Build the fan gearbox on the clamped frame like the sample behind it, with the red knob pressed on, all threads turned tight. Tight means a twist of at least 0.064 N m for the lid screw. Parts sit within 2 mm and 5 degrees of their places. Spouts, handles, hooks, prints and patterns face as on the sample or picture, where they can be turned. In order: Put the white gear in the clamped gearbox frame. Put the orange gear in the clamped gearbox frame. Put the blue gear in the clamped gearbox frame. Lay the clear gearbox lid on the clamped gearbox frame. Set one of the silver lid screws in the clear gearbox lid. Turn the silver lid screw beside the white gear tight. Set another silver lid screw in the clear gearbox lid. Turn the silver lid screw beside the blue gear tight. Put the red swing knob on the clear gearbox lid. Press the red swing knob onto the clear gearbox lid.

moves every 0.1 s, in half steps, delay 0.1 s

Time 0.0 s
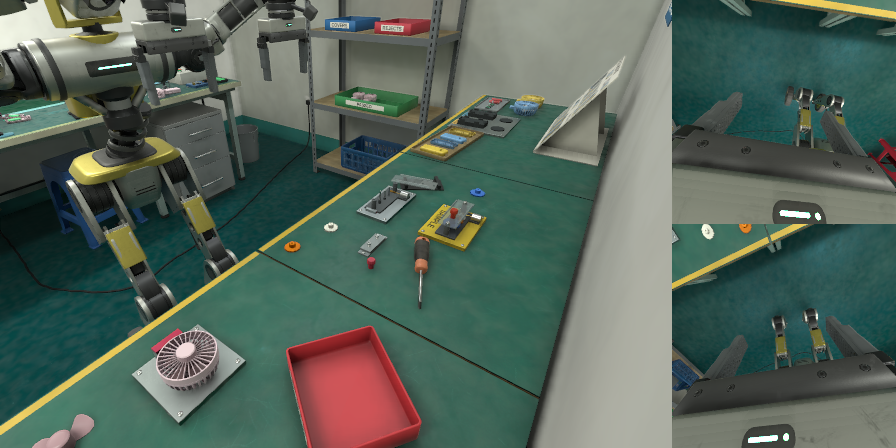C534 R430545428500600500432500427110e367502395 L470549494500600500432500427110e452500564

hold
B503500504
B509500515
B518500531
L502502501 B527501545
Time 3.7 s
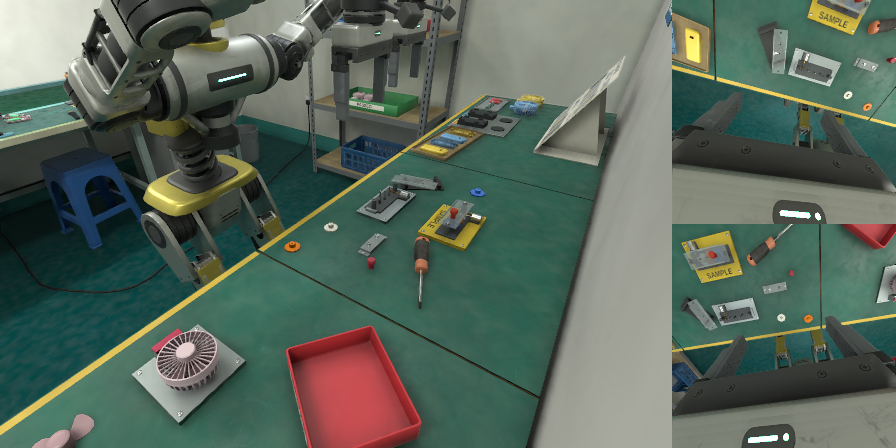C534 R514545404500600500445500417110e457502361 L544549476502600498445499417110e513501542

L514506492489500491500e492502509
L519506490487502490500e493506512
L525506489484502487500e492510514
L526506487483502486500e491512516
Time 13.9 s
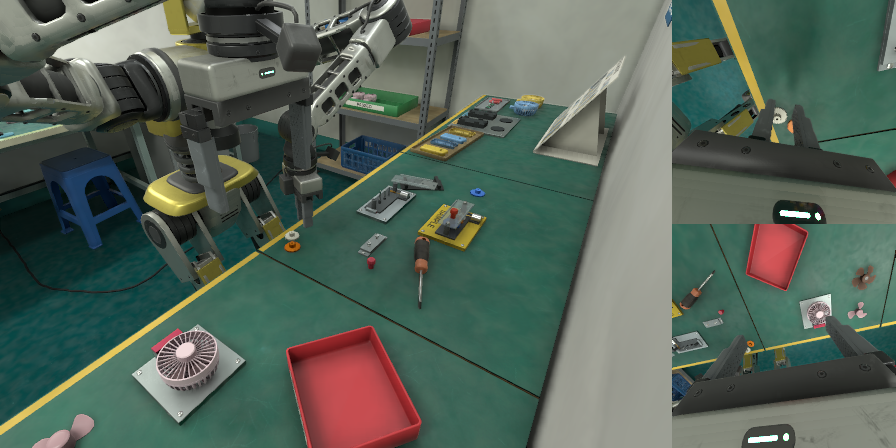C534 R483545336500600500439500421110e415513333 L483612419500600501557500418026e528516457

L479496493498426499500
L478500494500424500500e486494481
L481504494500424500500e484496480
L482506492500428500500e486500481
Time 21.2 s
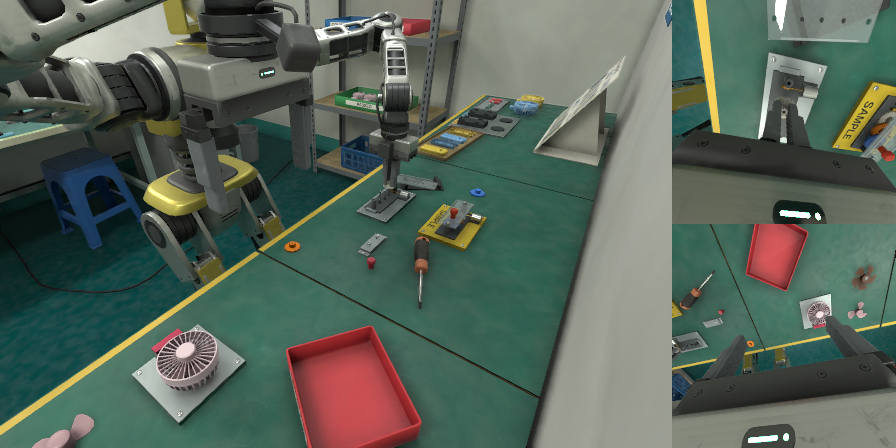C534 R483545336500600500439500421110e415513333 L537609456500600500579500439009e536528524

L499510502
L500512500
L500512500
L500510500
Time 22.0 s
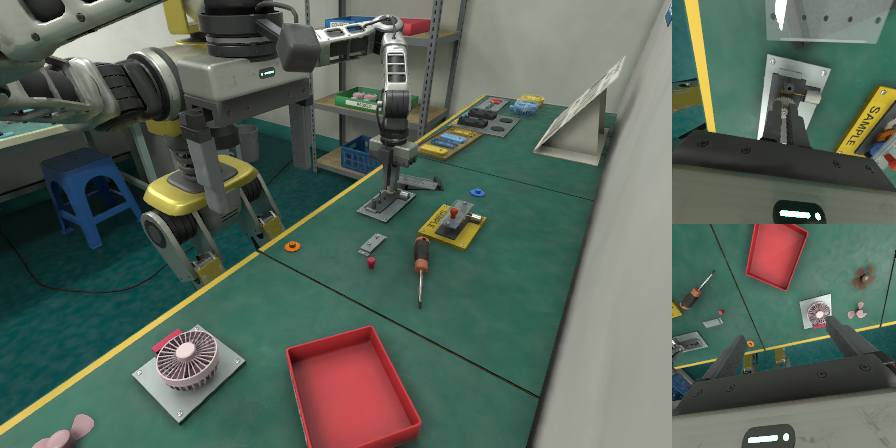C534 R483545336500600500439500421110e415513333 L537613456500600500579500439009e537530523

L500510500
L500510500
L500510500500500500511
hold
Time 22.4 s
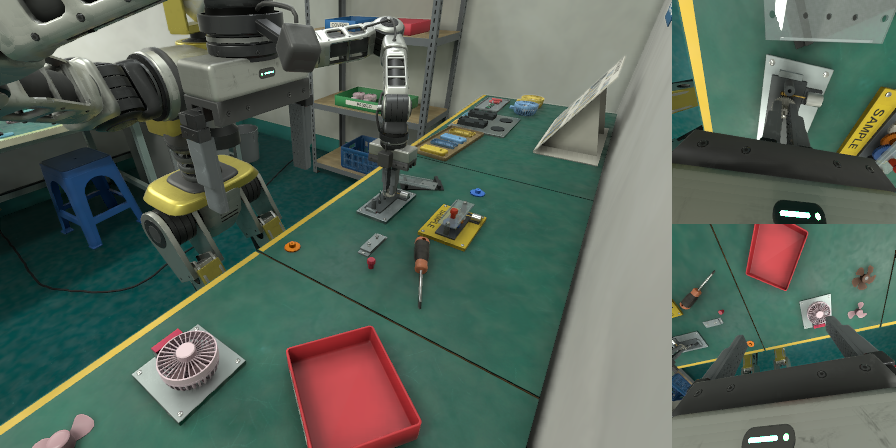C534 R483545336500600500439500421110e415513333 L537615456500600500579500439020e537531522

hold
hold
hold
hold
L500488500
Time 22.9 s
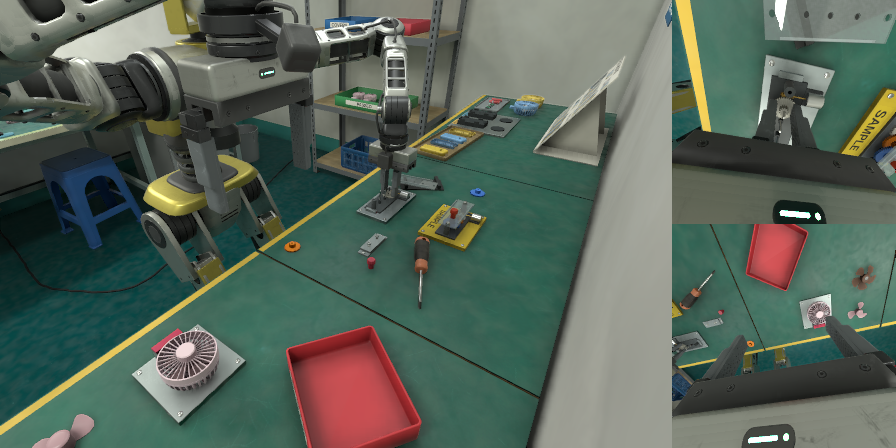C534 R483545336500600500439500421110e415513333 L537615456500600500579500439020e537531522

L500474500
L496456495
L486444488500500500505
L462454470e506472473
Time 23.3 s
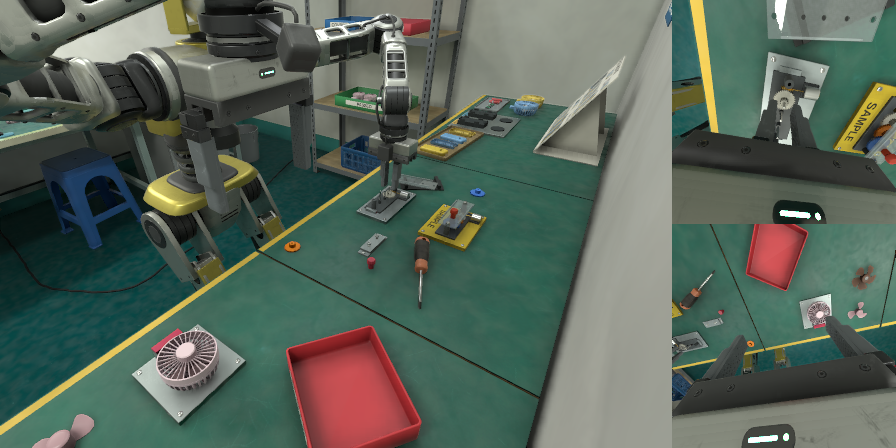C534 R483545336500600500439500421110e415513333 L535605454500600500580500439025e536528523

L441474451
L427490438
L421498433
L417502431500498500500
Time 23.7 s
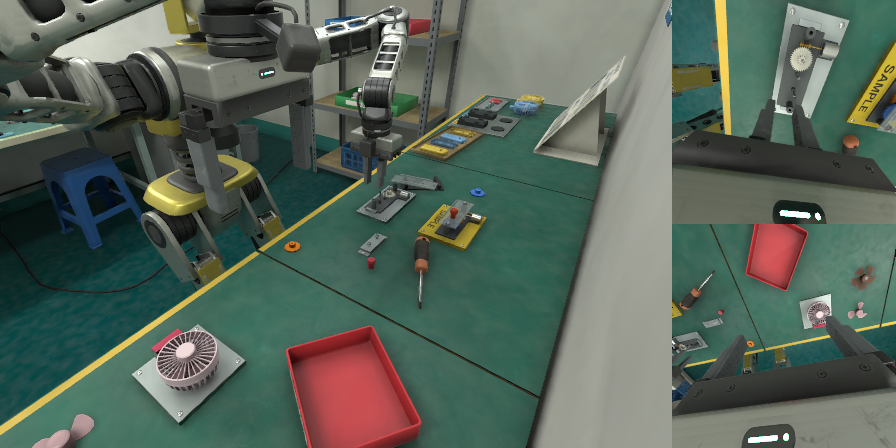C534 R483545336500600500439500421110e415513333 L521603442500600500579500439025e540524507

L417504431e506490391
L417508431e495492385
L417510431
L417512431
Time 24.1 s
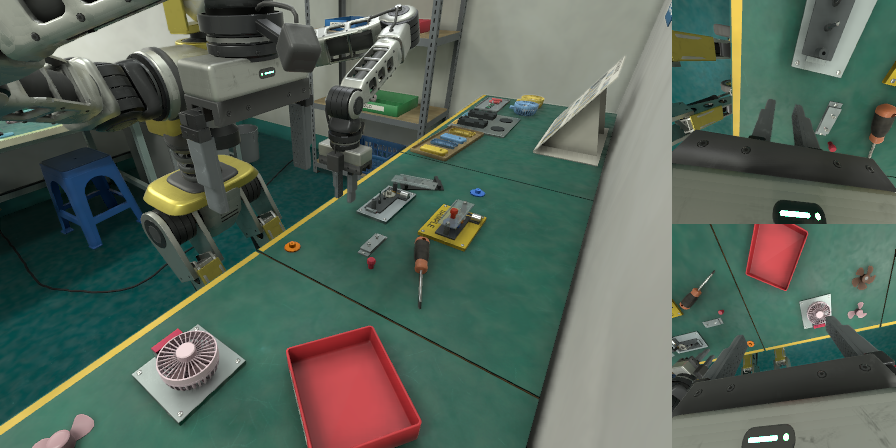C534 R483545336500600500439500421110e415513333 L503605427501600501580500440025e540523482

L419512432
L419514432
L420514434
L433516444
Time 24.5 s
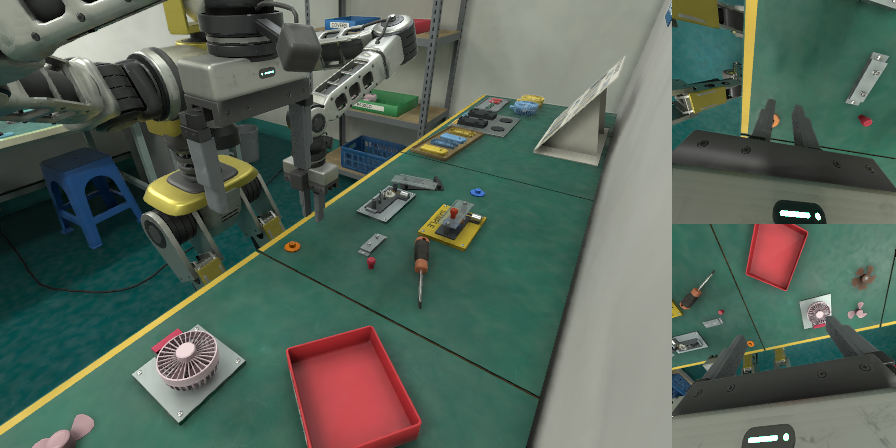C534 R483545336500600500439500421110e415513333 L483608410500600501580500440025e532527459

L448518457
L470522476
L489522491
L501516498
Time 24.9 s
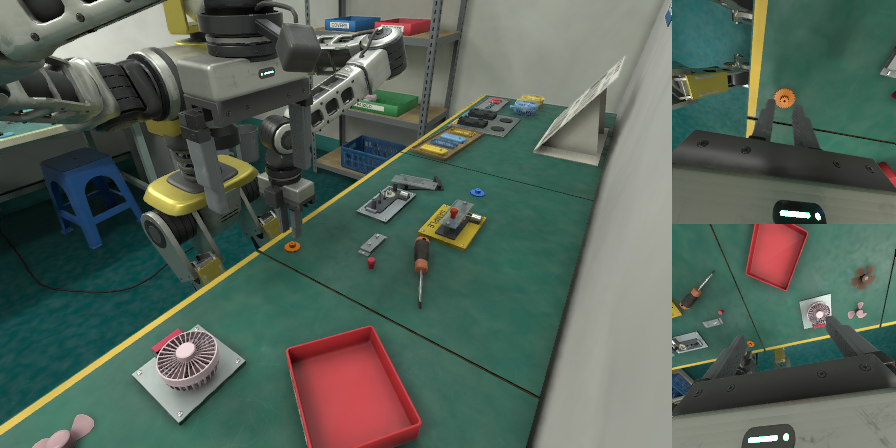C534 R483545336500600500439500421110e415513333 L477613406500600500580500440025e527531451

hold
L500500500500498500500
hold
L500500500500500500500
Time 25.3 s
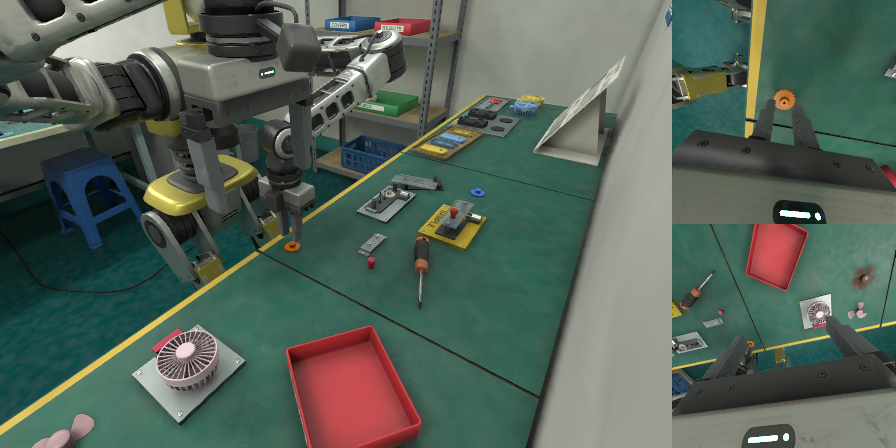C534 R483545336500600500439500421110e415513333 L477613406500600500580500441025e527531450

hold
L502506501e500496500
L500512500
L500520500
L500526500
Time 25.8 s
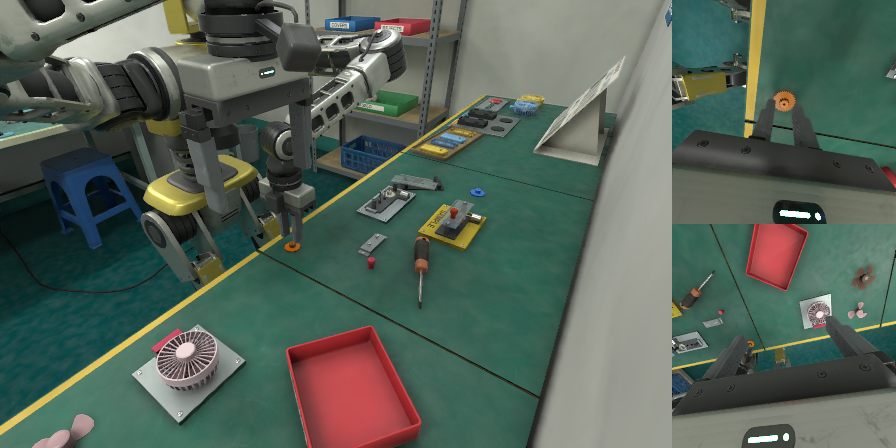C534 R483545336500600500439500421110e415513333 L477615406500600500580500440025e527532450

L500524500
L501516498
L502510501
hold
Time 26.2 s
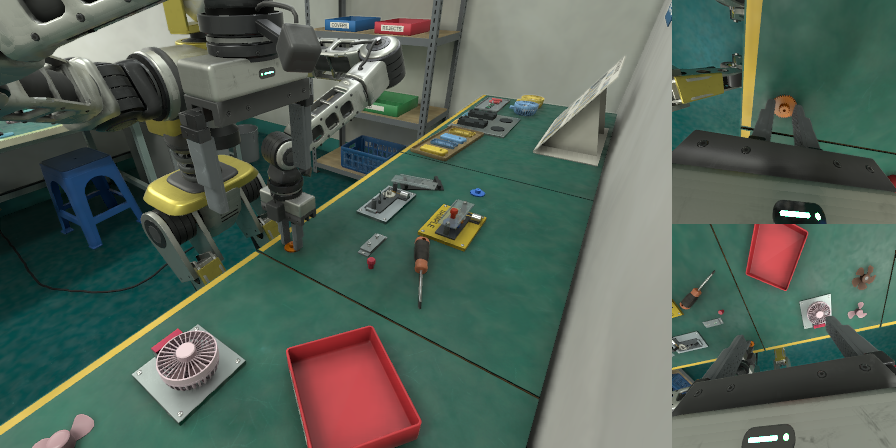C534 R483545336500600500439500421110e415513333 L478619406500600500580500440025e527535449

L500502500
L500502500500500500475
hold
hold
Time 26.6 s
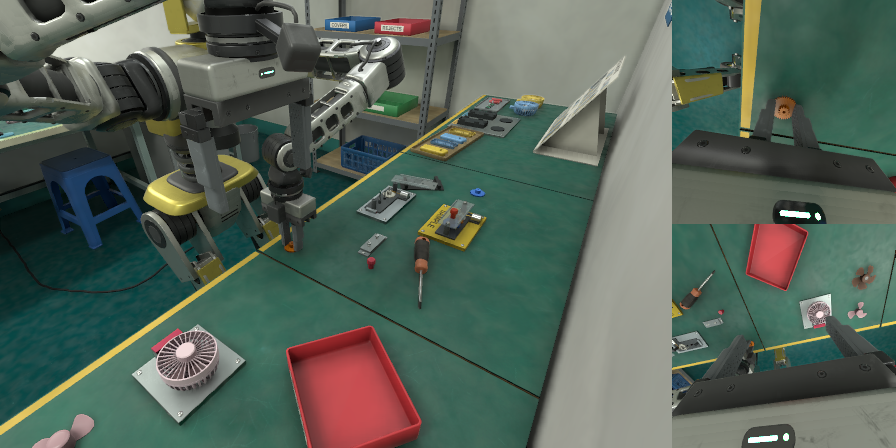C534 R483545336500600500439500421110e415513333 L478619406500600500580500440012e527535449

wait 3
L501492498
L500478500
L504458505
L513444510
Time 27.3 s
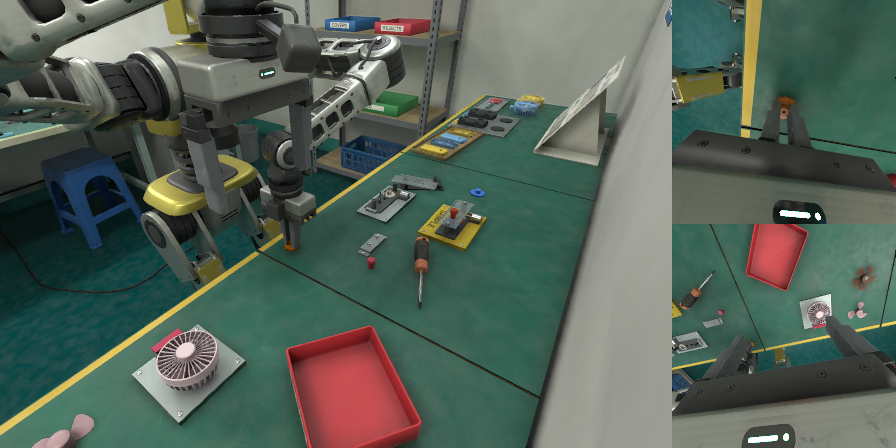C534 R483545336500600500439500421110e415513333 L478616406500600500580500440012e527532451

L534448526
L555462545
L570478555
L578486562
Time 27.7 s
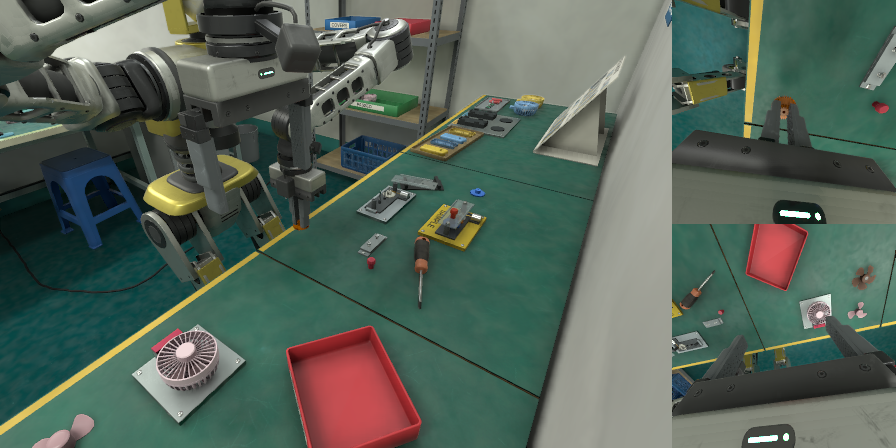C534 R483545336500600500439500421110e415513333 L487606413500600500580500440012e535526464

L580488566e532482598
L580488566
L579488563
L579490563
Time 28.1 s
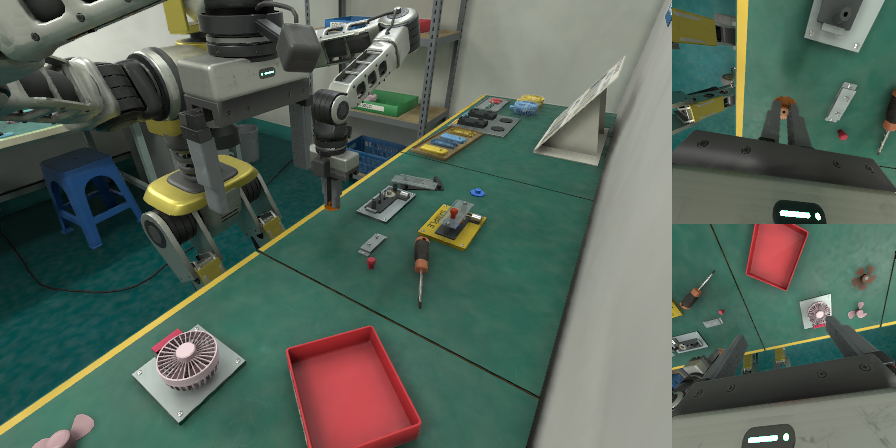C534 R483545336500600500439500421110e415513333 L504603427500600500580500440012e541523487

L580494566
L580496566
L579498563e489502593
L575502558e485504583
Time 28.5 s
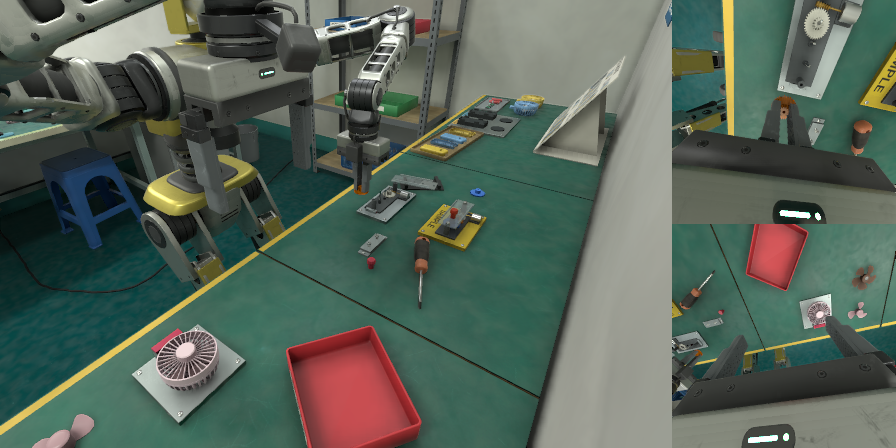C534 R483545336500600500439500421110e415513333 L521602442500600500580500440012e540524510

L560510548e487510557
L542518535
L524522518
L508524507
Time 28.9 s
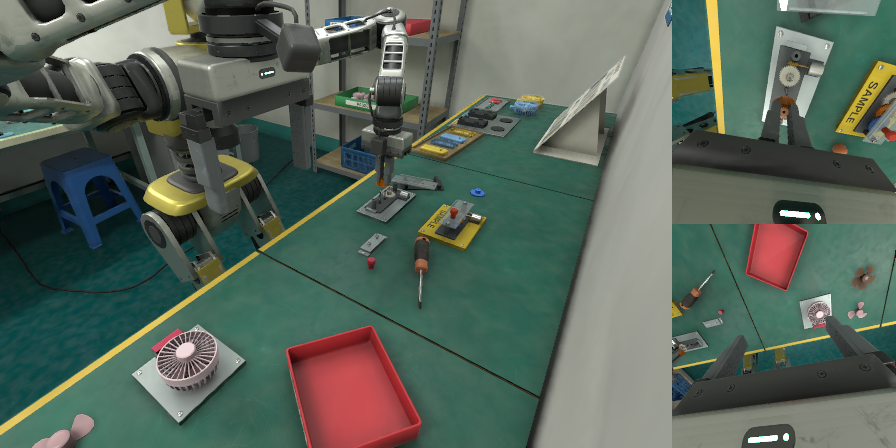C534 R483545336500600500439500421110e415513333 L533605451500600500580500440012e538527519

L502514501
hold
hold
hold
L498502499500492500500
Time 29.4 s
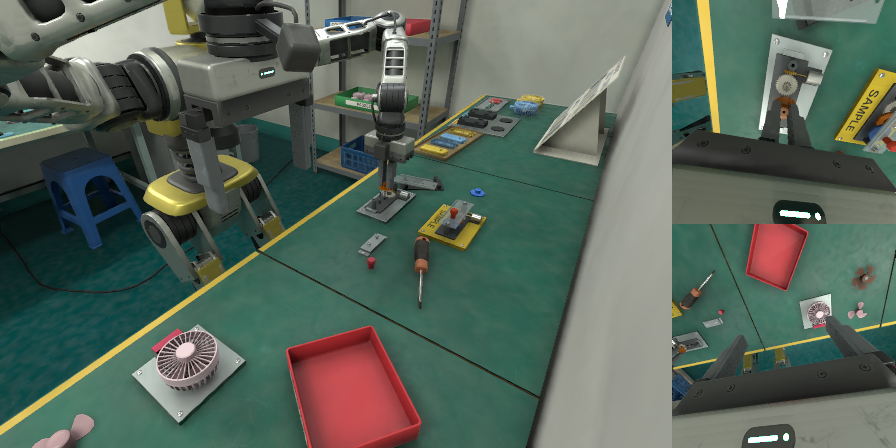C534 R483545336500600500439500421110e415513333 L534607452500600500580500440012e538527519

L498504499500486500500
L500506500
L500508500
L500510500
